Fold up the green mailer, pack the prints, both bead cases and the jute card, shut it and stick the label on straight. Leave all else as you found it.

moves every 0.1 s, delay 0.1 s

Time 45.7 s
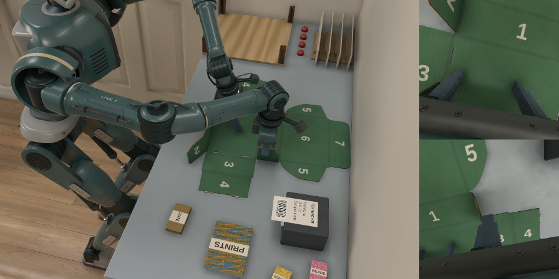C546 R538734462500600500481500402000e469676435 L526748510535593493482500402089e484659573

R507505525507500499500
R507510525507500499500
R507514523507500499500
R506517520507500499500
R505520517507500499500
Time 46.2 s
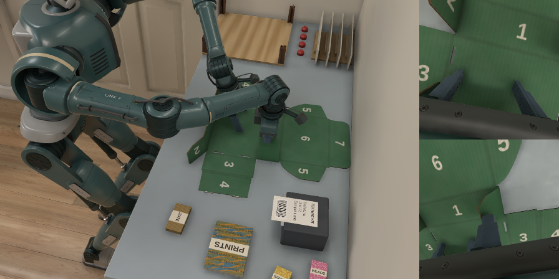C546 R541737475503599513481513403000e470680440 L526748510535593493482500402089e484659573

R505523514507500499500
R504525511506500499500
R503524508504500499500
R502516504503500499500
R502507501501500500500
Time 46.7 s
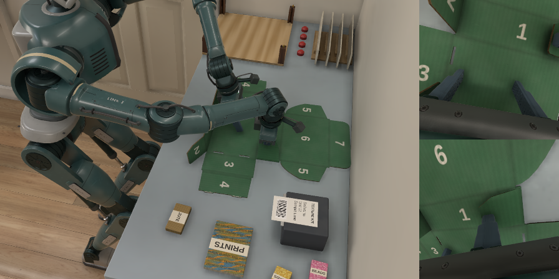C546 R542748482505597523481524405000e470686442 L526748510535593493482500402089e484659573

hold
hold
R501491496498500501536
R500477491495500501500
R499467484492500502500
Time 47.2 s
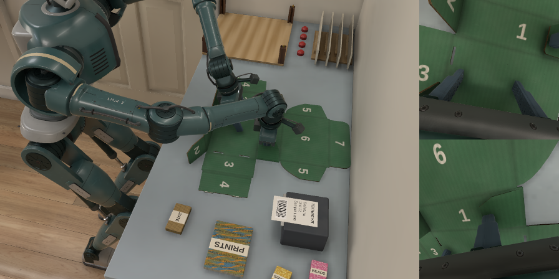C546 R542745481504598521481522404004e470683441 L526748510535593493482500402089e484659573

R497466480491500503500
R498471475490500503500
R499481472489500502500
R500498476491500502500
R501514484495500502500
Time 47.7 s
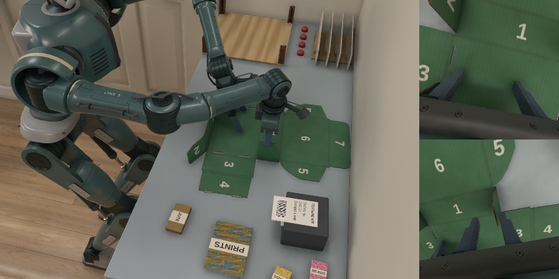C546 R541730469501600503481503402036e470675439 L526748510535593493482500402089e484659573

R502526492
R502528497499500500500
R502520500
R502508500
hold
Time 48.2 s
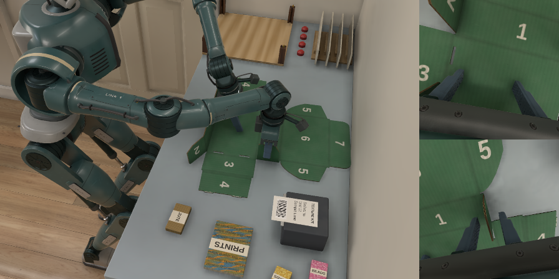C546 R541740466501600500481500402036e470679440 L526748510535593493482500402089e484659573

hold
R501502500500500501493
hold
R502502501
hold
hold
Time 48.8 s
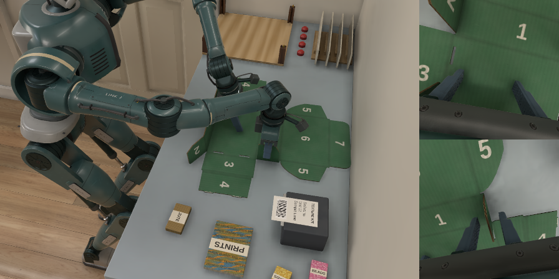C546 R541740466500600500481500402036e470679440 L526748510535593493482500402089e484659573

hold
R502502499500500500493
hold
R501502499500500500493
hold
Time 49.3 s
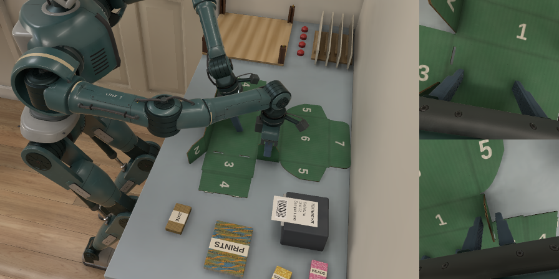C546 R541740466500600500481500402020e470679440 L526748510535593493482500402089e484659573

R502502500500500500493
hold
R502502500501500501497
hold
R501502499500500500497
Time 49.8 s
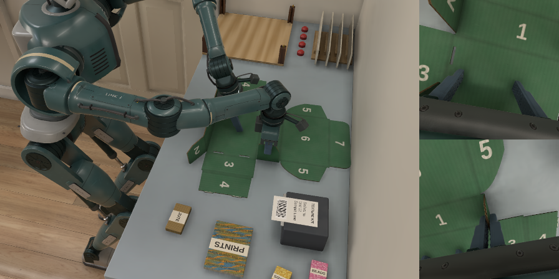C546 R541740466500600500481500402003e470679440 L526748510535593493482500402089e484659573

hold
hold
R502502499500500501504
hold
R502502500
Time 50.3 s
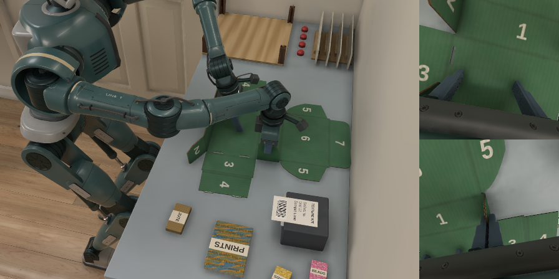C546 R541740467500600501481501402002e470679440 L526748510535593493482500402089e484659573

hold
R501502501
R500501501499500499500
R494498503498500494500
R486495504498501490500
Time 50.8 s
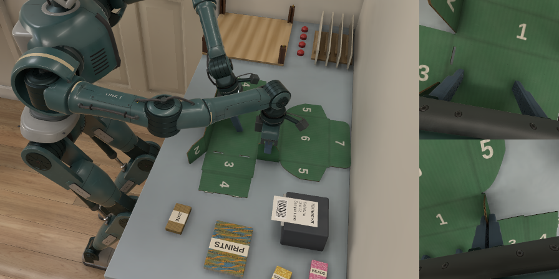C546 R540739467503600499481499402002e469678436 L526748510535593493482500402089e484658573

R479495505499500489500
R477497506499500490500
R477501508498499490500 L501516501
R476505509498499491500e488495480 L501516502501498501500
R476509508499498491500
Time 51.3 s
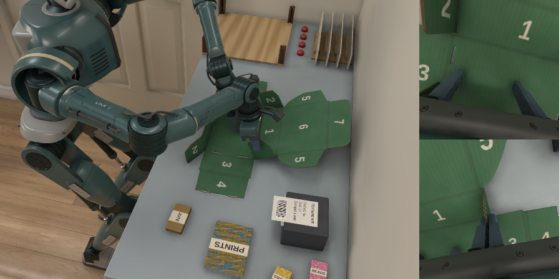C546 R531737468529596493479499402003e461675419 L525748509535593493480500402089e484658573

R477514508499498491500
R478519507498499491500
R481522507499498492500
R486526505500498496500
R491529504500498500500
